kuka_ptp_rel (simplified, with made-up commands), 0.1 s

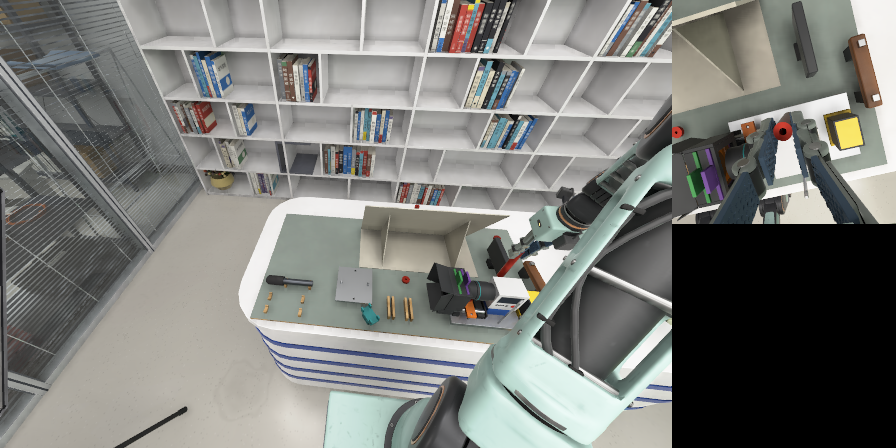R joints 35 30 -6 103 20 38 -55, 480 -309 238, 25 0 -97, 0 -100 0, 17. Torso joints 384. Base. Camera 1 143 787, 69 7 -72, 11 -99 0

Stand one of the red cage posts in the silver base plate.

PTP_REL {A1 -0.71, A2 0.84, A3 -0.74, A4 0.45, A5 1.35, A6 -1.10, A7 -1.16}
GRIP(7.9)
